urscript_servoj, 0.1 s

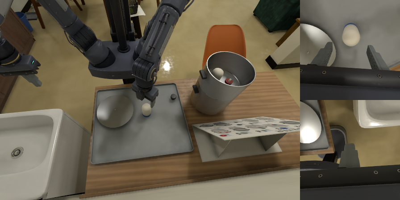R joints -40 7 -48 94 -15 79 -5, 399 -320 290, 0 0 -100, 0 -100 0, 0. L joints -13 31 7 102 -27 58 -5, 443 108 144, 0 0 -100, 66 75 0, 71. Torso joints 519. Base. Camera 784 89 735, -50 6 -86, 11 99 1
servoj([-0.6914, 0.1207, -0.8303, 1.6401, -0.2639, 1.3773, -0.0927]) # right
rq_move(255) # right
servoj([-0.2341, 0.5382, 0.1178, 1.7780, -0.4696, 1.0036, -0.0904]) # left
rq_move(90) # left
set_torso([0.519])
set_base([0.000, 0.000, 0.0000])

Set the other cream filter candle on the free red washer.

servoj([-0.2274, 0.5438, 0.1151, 1.7863, -0.4710, 0.9834, -0.0905]) # left
set_base([0.000, 0.000, 0.0003])
